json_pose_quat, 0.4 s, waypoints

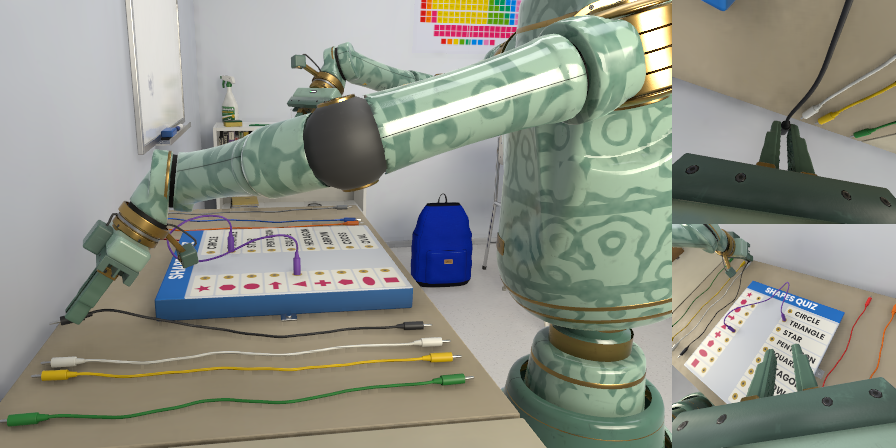R 530 -218 226, 40 58 -71, 82 -57 -1, 22. L 733 251 57, 55 31 -77, -48 88 1, 10. Base. Camera 329 890 359, 10 -96 -26, -99 -11 1
{"right": {"position": [0.530, -0.218, 0.226], "rotation": [0.181, -0.821, -0.425, -0.335], "gripper": 0.022}, "left": {"position": [0.733, 0.251, 0.057], "rotation": [0.324, -0.234, 0.912, 0.087], "gripper": 0.010}, "base": [0.000, 0.000, 0.000]}

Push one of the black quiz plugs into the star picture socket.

{"left": {"position": [0.688, 0.229, 0.108], "rotation": [0.181, -0.386, 0.900, 0.085], "gripper": 0.000}}
